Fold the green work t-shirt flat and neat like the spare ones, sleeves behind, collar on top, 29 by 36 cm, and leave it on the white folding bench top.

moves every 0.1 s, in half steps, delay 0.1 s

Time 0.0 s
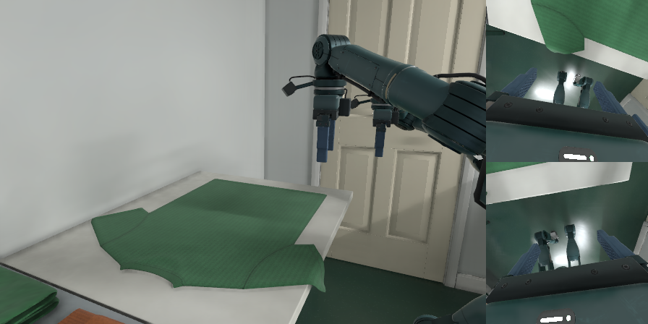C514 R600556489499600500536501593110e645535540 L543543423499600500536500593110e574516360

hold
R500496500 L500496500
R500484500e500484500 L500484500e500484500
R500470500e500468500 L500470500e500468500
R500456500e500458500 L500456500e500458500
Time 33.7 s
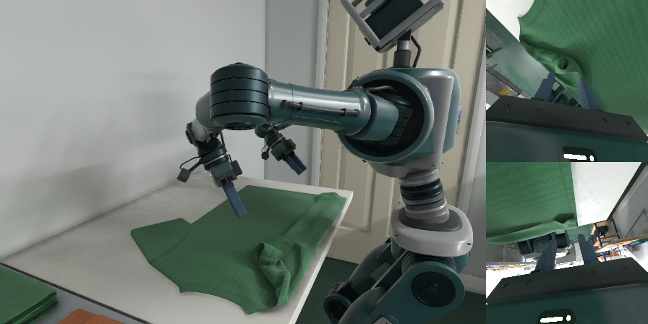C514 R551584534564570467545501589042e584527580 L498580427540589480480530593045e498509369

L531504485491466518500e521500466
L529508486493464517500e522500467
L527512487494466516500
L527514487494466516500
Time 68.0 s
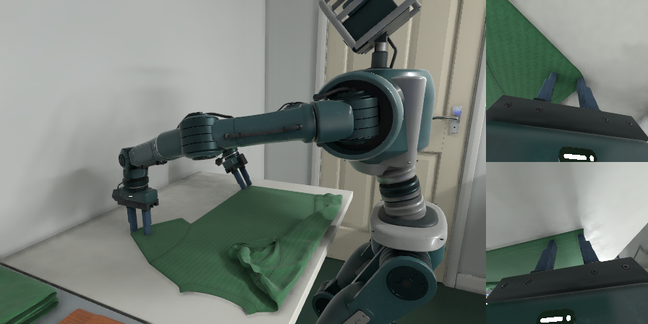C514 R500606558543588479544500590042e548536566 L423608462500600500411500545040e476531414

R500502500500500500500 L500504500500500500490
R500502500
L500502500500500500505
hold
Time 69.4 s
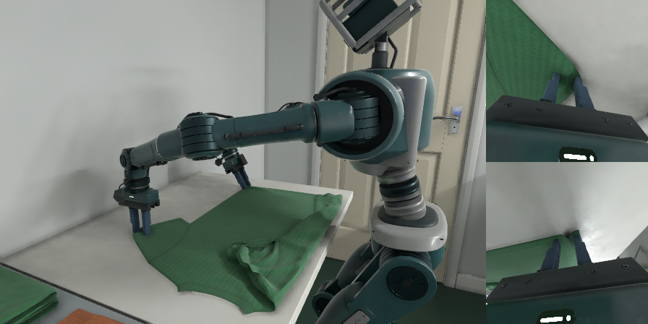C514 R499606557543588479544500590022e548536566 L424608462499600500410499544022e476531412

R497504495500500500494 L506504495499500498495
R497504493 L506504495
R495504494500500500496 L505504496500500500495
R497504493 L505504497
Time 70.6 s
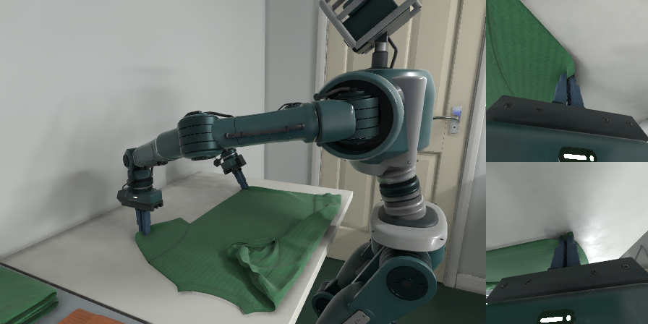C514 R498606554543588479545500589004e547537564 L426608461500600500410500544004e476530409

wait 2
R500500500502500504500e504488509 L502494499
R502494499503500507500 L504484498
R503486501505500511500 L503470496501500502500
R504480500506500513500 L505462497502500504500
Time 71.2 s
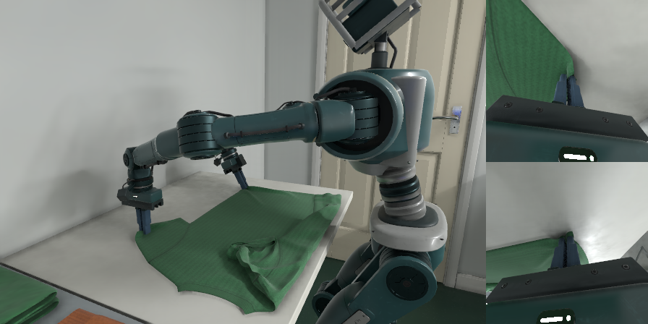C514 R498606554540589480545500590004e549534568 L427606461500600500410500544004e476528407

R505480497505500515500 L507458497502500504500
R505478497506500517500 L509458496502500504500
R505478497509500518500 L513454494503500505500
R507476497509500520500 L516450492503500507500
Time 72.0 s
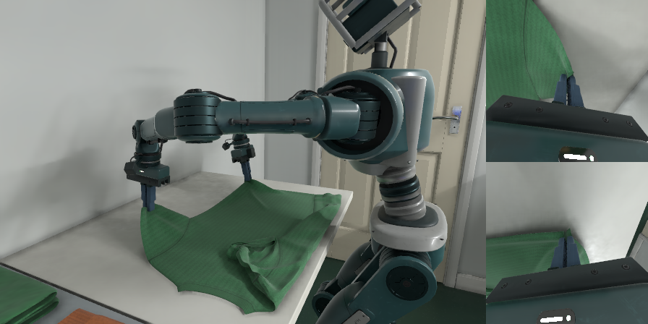C514 R502596553513599494545500590004e565523581 L433586458491599504411490544004e478516392

R516480492512500525500 L536454483503500507500
R518480491512500525500 L538454482503500507500
R522482490512500525500 L542456480503500507500
R522484490512500525500 L545462479503500507500
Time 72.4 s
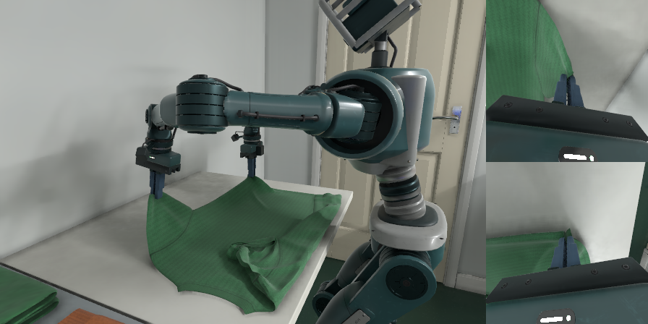C514 R505592551494600503545500589004e574520586 L440576454484598508412482544004e482512381

R519488489512500525500 L547468478503500507500
R519488489511500523500 L547474478503500507500
R520490491510498522500 L545480479503500505500
R520492491510498522500 L543482479503500505500
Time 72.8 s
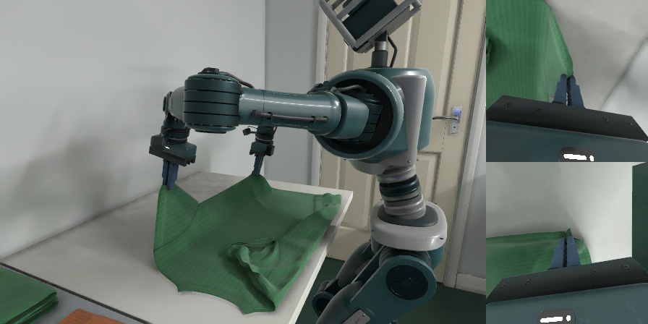C514 R510589549476596512545500589004e581519589 L450569449478597510413476543004e488511371

R518494491509500520500 L540486481502500504500
R516496492509500518500 L538490482502500504500
R514496493507500514500 L534492484502500504500
R513498494506500513500 L531494485502500504500
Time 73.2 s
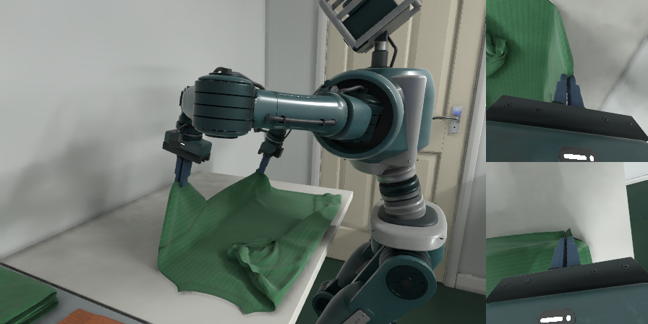C514 R513588547462591519544500590004e585520590 L459566445475596512414472542004e492512365

R511498495505500511500 L527496487
R511500495504500509500 L522498490
R507500497503500505500 L513498494
hold
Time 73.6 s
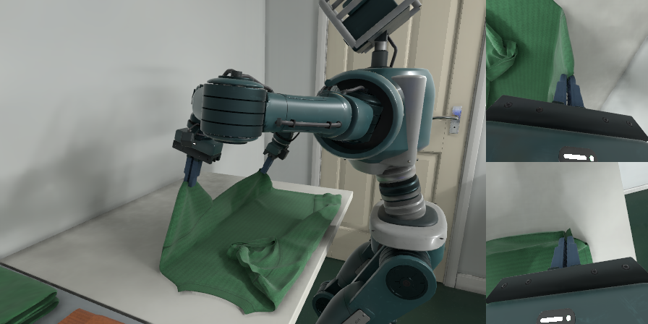C514 R516587546456587522544500590004e587522590 L464565442474596513414471542004e495513362

hold
hold
hold
L500500500501500502500
hold
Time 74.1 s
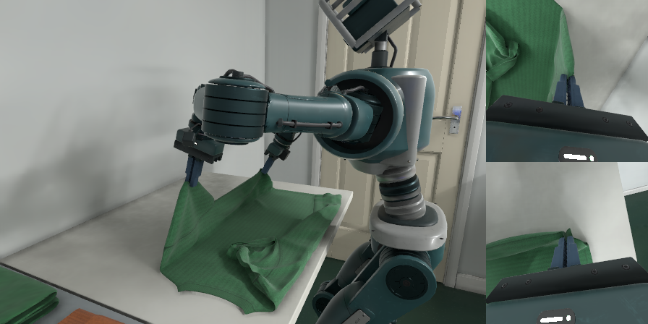C514 R516587546456587522544500590004e587522590 L464565442474596513414471542004e495513362

hold
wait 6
R498500501 L498500501
R496500502 L496500502 B499500500
R495500503 L495500503 B497500500
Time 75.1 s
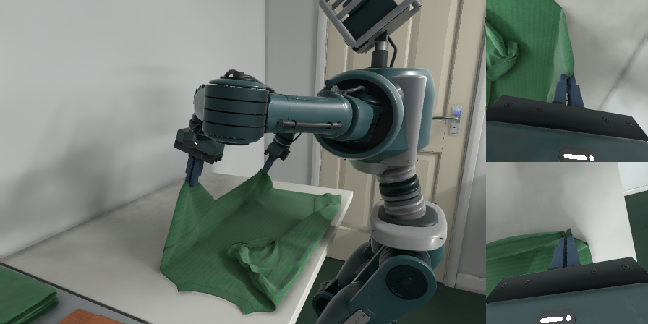C514 R515587546456587522544500590004e587522590 L464565442473595513414470542004e495513362

R495500503 L495500503 B496500500
R491498504 L493500503 B495500500
R487500506 L489500505 B494500500
R487500506 L486500507 B493500500
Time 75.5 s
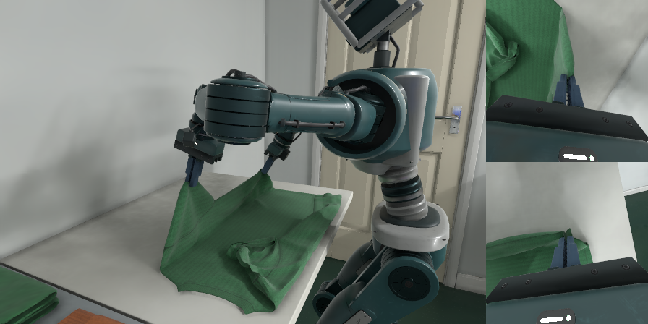C514 R515587546455587522544500590004e588521589 L464565442473595513414470542004e496513362

R487500506 L486500507 B492500500
R484500508 L484500508 B490500500
R480500509 L482500509e493490512 B489500500
R480500509e492492497 L480500509 B489500500
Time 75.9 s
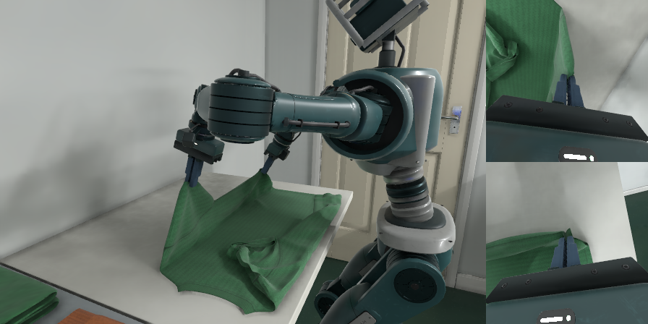C514 R516587546456587522544500590004e591521587 L464566442473596513414470542004e498512362

R477500513 L477498511 B488500500
R475500512 L475500512 B487500500
R475500512 L477500511 B486500500
R475500512 L475500512 B485500500
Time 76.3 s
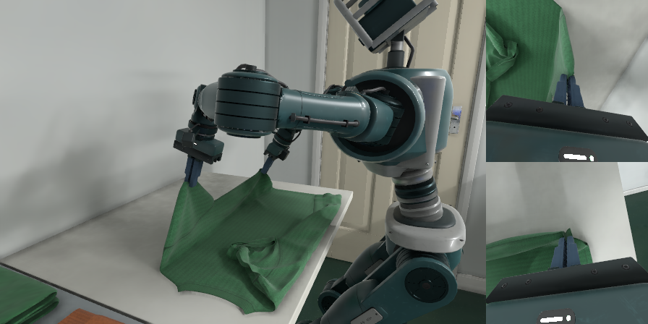C514 R515587546456587522544500590004e593520584 L464566442473596513414470542004e500511363

R473500513 L473500513 B485500500
R471500514 L471498514 B484500500
R472500516 L469498515 B484500500
R472500516 L469500515 B483500500
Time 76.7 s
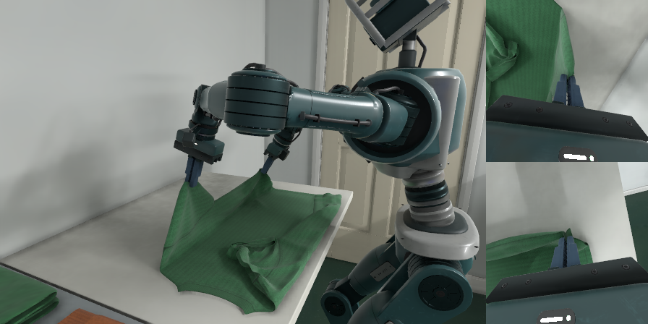C514 R515587546456587522544500590004e596520580 L464565442473596513414470542004e504510364

R469500515 L469500515 B483500500
R467500515 L469500515 B483500500
R467500515 L469500515 B482500500
R469500515 L469500515 B482500501
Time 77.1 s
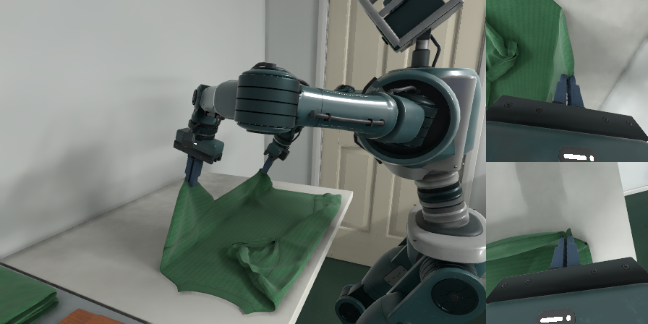C514 R515587546456587522545500590004e600520576 L464565442473596513414470542004e508510366

R469500515 L469500515 B483500501
R469500515 L469500515 B483500500
R469502515 L467500515 B483500500
R472500516 L469498515 B483500500
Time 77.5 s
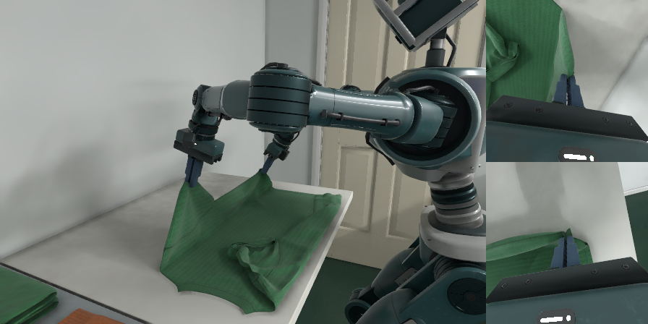C514 R515587546456587522544500590004e603521571 L464566442473596513414471542004e512510367

R472500516 L471498514 B483500500
R471500514 L471500514 B484500500
R473498513 L473500513e490494527 B485500500
R473500513 L473502513 B486500500
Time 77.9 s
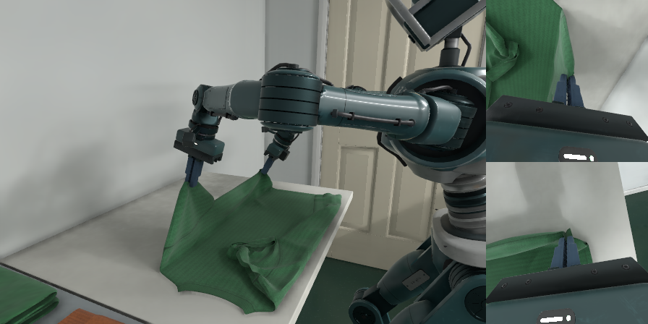C514 R515587546456587522544500590004e606521566 L464565442473596513414470542004e516510370

R475500512 L475500512 B486500500
R475500512 L477500511 B486500500
R478498510 L478500510 B487500500
R480500509 L478500510 B489500500
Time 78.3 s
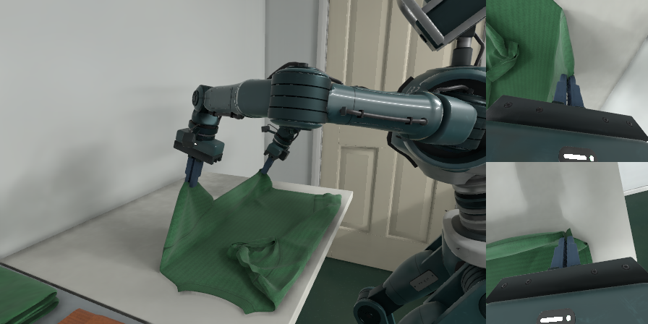C514 R515587546456587522544500590004e608522562 L464565442473596513414470542004e520510372

R480500509 L480500509 B490500500
R482500509 L482500509 B490500500
R486500509 L486500507 B491500500
R488500508 L487498506 B493500500
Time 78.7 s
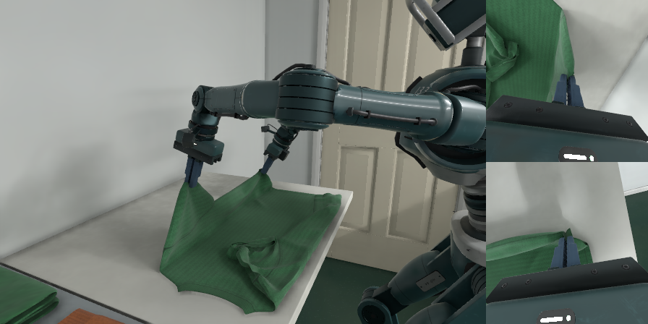C514 R515587546456587522544500590004e609522559 L464566442473596513414470542004e523510374

R489502505 L489500505 B494500500
R491502504 L491502504 B495500500
R493500503e492492497 L493500503 B496500500
R495498503e494492496 B497500500
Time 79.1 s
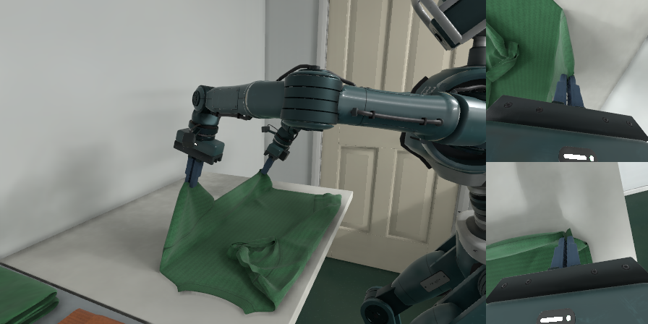C514 R516587546456587522544500590004e610522557 L464565442473596513414470542004e524511375

L496500502
hold
hold
hold
R500500500
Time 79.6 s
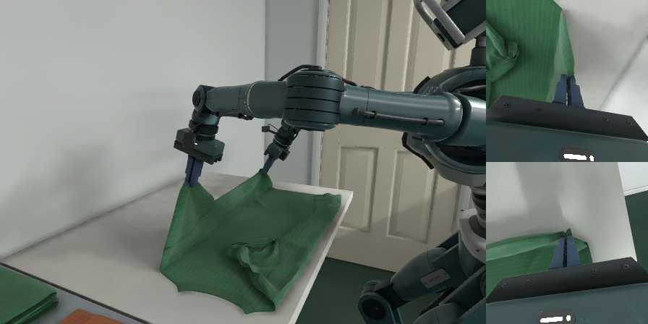C514 R515587546455587522544500590004e610521557 L464565442473595513414470542004e524511375

hold
L502500499
R504500498501500502500 L507500497501500502500
R507500497502500504500 L516500492502500504500
R509500496503500505500 L523502489503500505500
R511502495503500507500 L527504487503500505500
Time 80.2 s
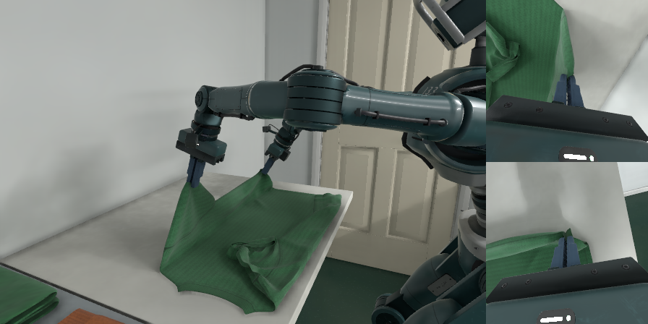C514 R516587545454586522544500590004e611521558 L466565441471595514415468542004e525511371

R513504494504500509500 L531506485503500507500
R513506494504500509500 L534508484503500507500
R514504493504500509500 L538510482504500509500
R514506493505500511500 L540514481504500509500
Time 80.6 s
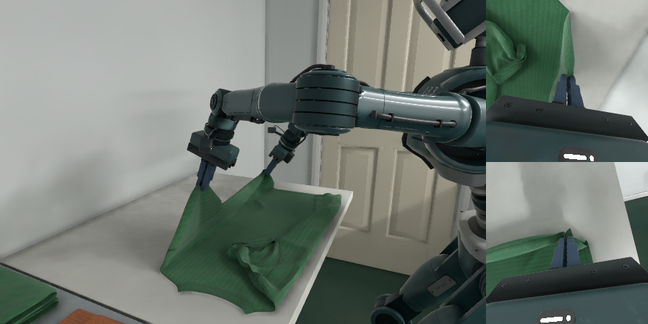C514 R519588544449582525544500590004e614522559 L473567437466593516417463541004e528511361

R514506493507500510500 L542516480504502509500
R514508493505500511500 L542518480505502511500
R514510493505500511500 L542524480507500510500
R516512492505500511500 L543530479507500510500
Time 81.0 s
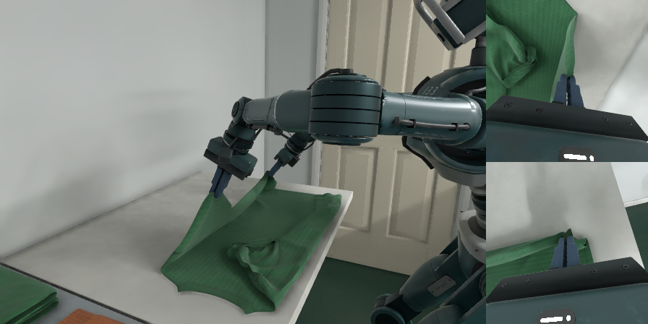C514 R522589543442577529545500589004e618524561 L482570433459589520420455540004e532514351

R514512493505498511500 L542534480505500511500
R513514494505500511500 L538536482505500511500
R511514495505500511500 L536540483505500511500
R510514493505500511500 L530540484505500511500
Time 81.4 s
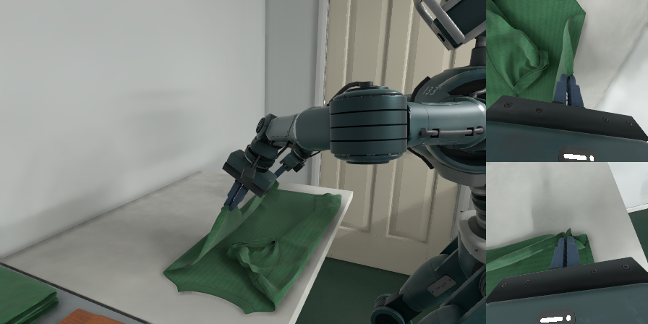C514 R525592541437571531545500590004e620528562 L491578429452585524424447538004e537518344

R509514496504500509500 L526542485505500511500
R509514496503500507500 L525540488504500509500e511514486
R507512497503500507500 L522538490504500509500e506510490
R507512497503500507500e504512500 L520538491504500509500e507514492
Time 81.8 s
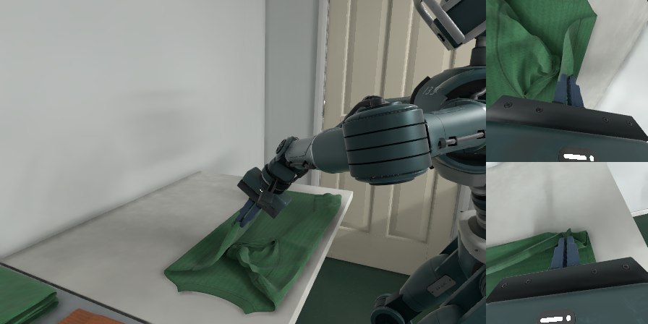C514 R527595540432565534545500590004e622532562 L496586426446580527428440535004e539521340

R507510497503500507500e502508499 L516536492503500507500
R503510492503498505500e495498498 L513530494503500505500
R498514477499496503500e461454488 L509524496502500504500
R498508486499498503500e431398471 L507520497502500504500
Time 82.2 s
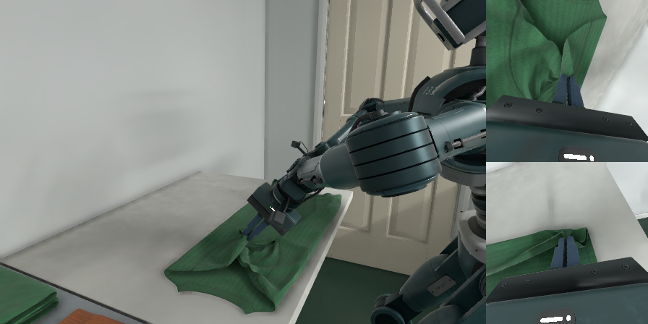C514 R528598539429561534544500590004e619529561 L500594425442576529432435534004e540525339

R505498515503504501500e438388467 L504514498
R506496526e471434481 L502508499
hold
hold
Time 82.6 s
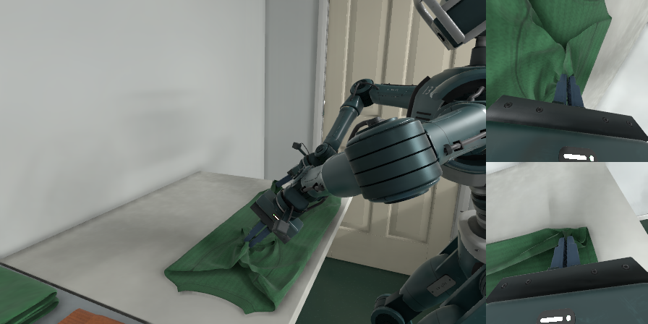C514 R528598540429561535544500590004e610514557 L500596424441575529432434533004e540525339

hold
hold
hold
hold
R504502498 L502504499499500498500
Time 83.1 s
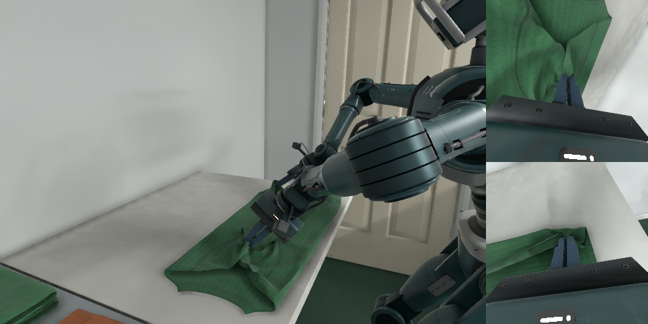C514 R528598540429561535545500590004e610515557 L500596424441575529432434533004e540525339

R505504497499500498527e506512504 L504506498497500495518
R505504497498500496500e510514506 L505508496495500489500
R505502497497500495530e510508506 L507506497492500484500
R507498497497500495500e510502506 L511504495491500480500
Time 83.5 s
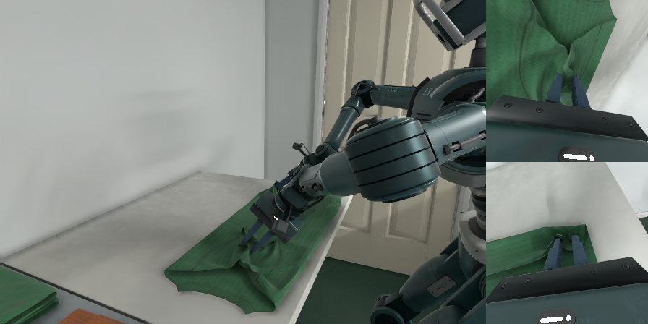C514 R529598539430563535545500589029e612516558 L501597424447581527428441536022e540525340

R510498493497500493500e510498506 L518504491490500478500
R516496492495500489500e515496508 L525504488489500477500
R520494491494500487500e514492507 L529504486489500477500
R523490489492500484500e517488508 L534504484489500477500
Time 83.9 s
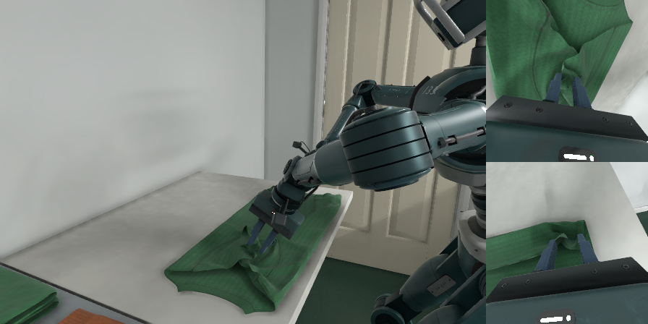C514 R533598538435569533545500589041e615516559 L506598421461590520419457540022e539523341

R526482485491500480500e520484510 L536502483489500477500
R531480485489500477500e523486511 L538500482488500475500
R533476485487500473500e522482509 L538498482486500476500
R533474485486500471500e518474505 L534494484489500477500
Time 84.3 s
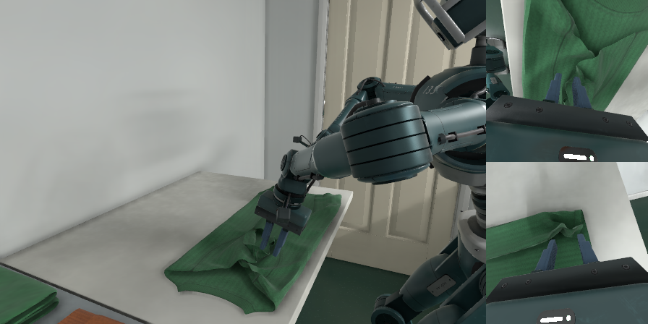C514 R539593535448581526545500590041e619512561 L514598417478597511413475543022e539520341

R531468485485500469500e511464499 L530484488490500478500
R529466486485500467500e505462496 L521472492491500480500
R525468488485500467500e502466495 L512462501491500482500
R522470490485502469500 L493456512492500484500
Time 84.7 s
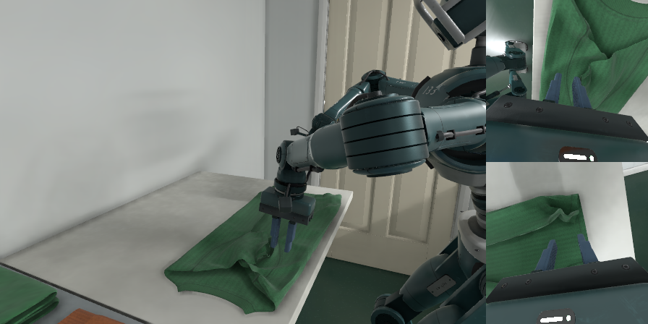C514 R545587532467593516544500590041e621505561 L519593416492600504411491544022e538518342

R517472490485502469500 L477452522493500486500
R514478491485500474500 L465456530496500491500
R508482494489500481500 L461464534497500495500
R505490497495500489500 L474478524
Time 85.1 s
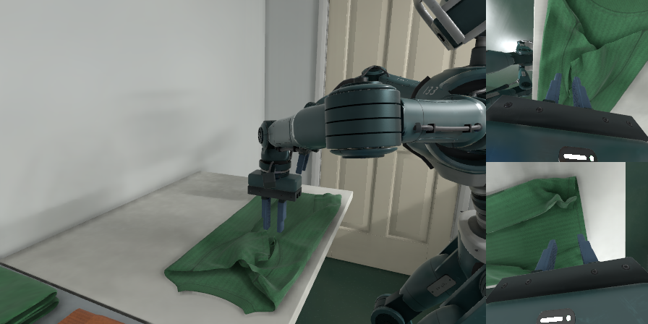C514 R548581530485599507544501590041e619503560 L512584421500600501411500545022e533515350

hold
hold
R500500500
R498500501500500500497
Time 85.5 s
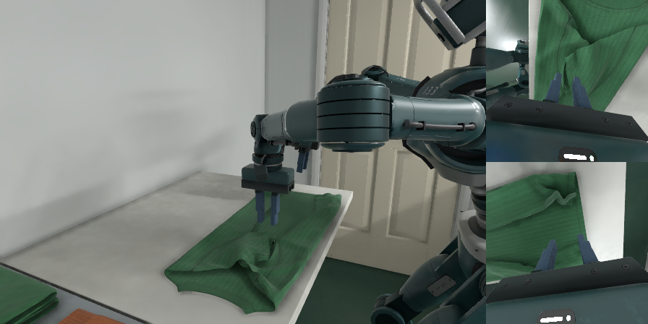C514 R549581530487599506544500590041e619503559 L511583423500600500411500545022e532514352

R490502507500500500497
R480504514500500500497
R472508520
R465510523500500500496
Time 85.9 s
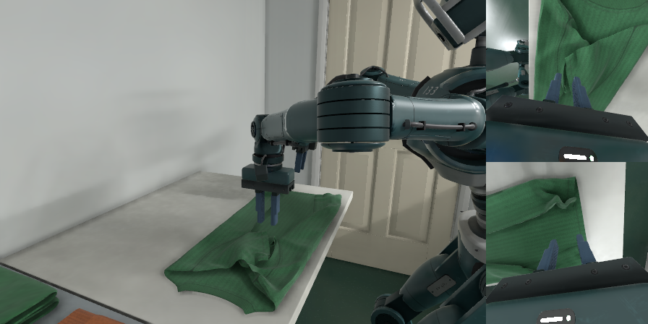C514 R545582532487599506544500590036e617504559 L511583423500600500411500545022e532514352

R461514525499500498500
R457518527499500498496
R456524528
R454526529
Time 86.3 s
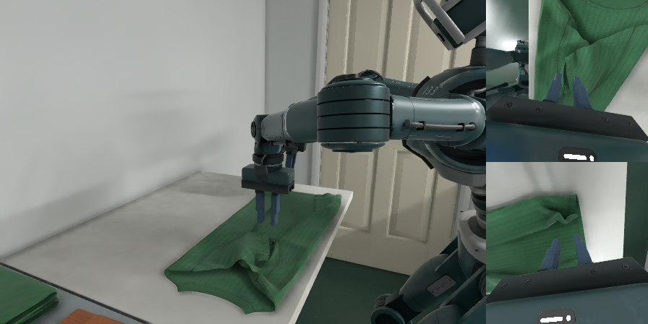C514 R536586538489599505544500590028e611508556 L511583423500600500411500545022e532514351

R456528528499500498500
R457530527
R458536524499500498500
R462538522499500498497
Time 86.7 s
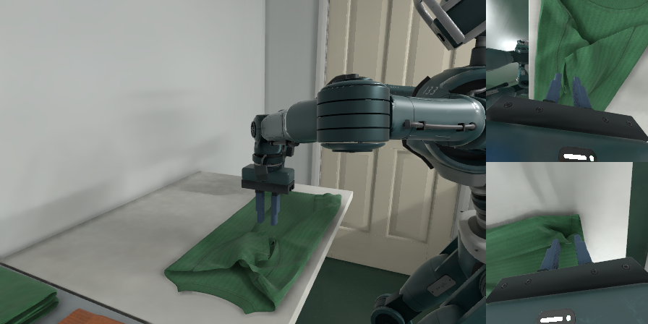C514 R527592544490599504544501590028e603515552 L511583423500600500411500545022e532514351

R474536515
R487534506e480516485
R497532504e489510492 L500500500
R502526499e497512499
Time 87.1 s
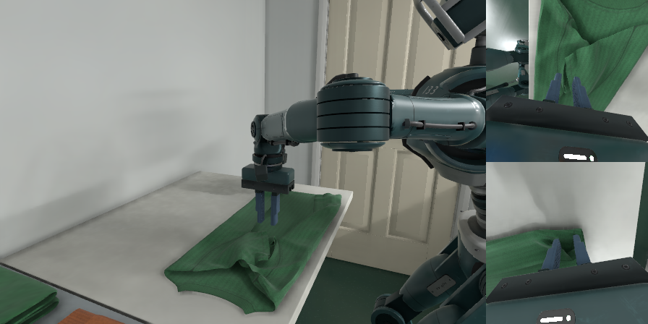C514 R523600546491600504544500590025e599519548 L511583423500600500411500545022e532514352

R505518497
R507508497
R512508497
R511506495
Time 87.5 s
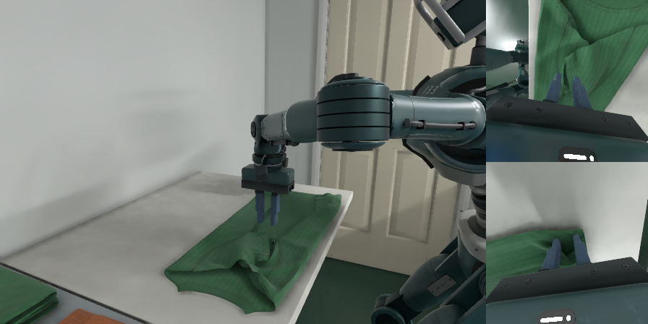C514 R525603545491599504544500590025e600521549 L511583423500600500410500545022e532514352

R513506494
R516506492
R518504491
R520504491
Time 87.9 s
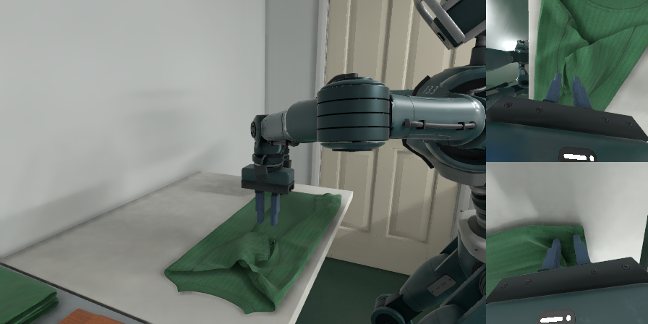C514 R528604543490599504544500590025e602520551 L511583423500600500411500545022e532514352

R523504489
R526502490
R527502487
R529502486
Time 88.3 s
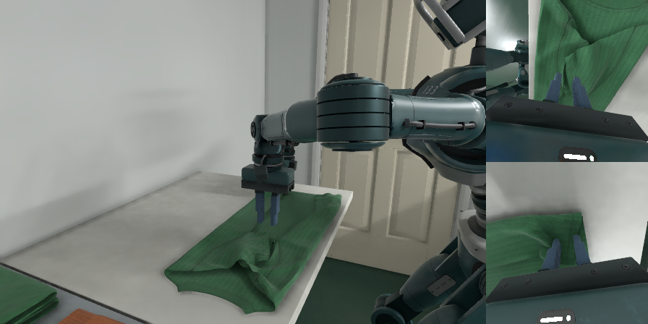C514 R533604541490599504544500590025e605518554 L511583423500600500411500545022e532514352

R531502485
R533500486
R533500486
R533500485499500498500
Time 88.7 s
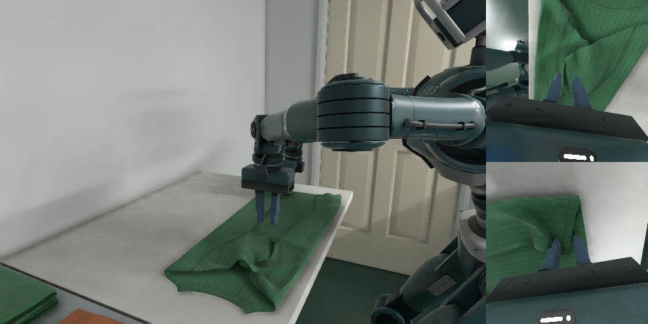C514 R540605538490599504544500590025e609517557 L511583423500600500411500545022e532514352

R532496483e512482506
R530488484498500496500e512484506
R525482484e512486506
R519478484498502496500
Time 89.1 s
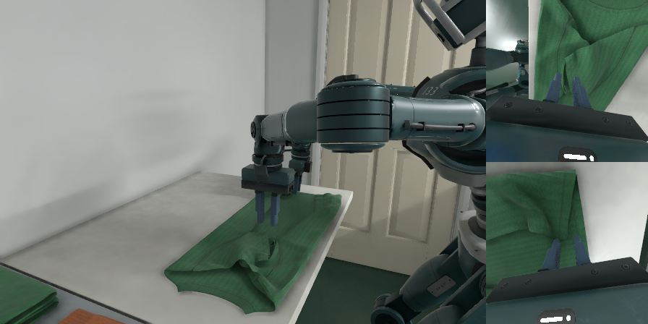C514 R546603534492600504544500590025e613514558 L511583423500600500410500545022e532514351

R515474484497504495500
R510470484497508495500
R508466483497510495500
R506466484497510495500
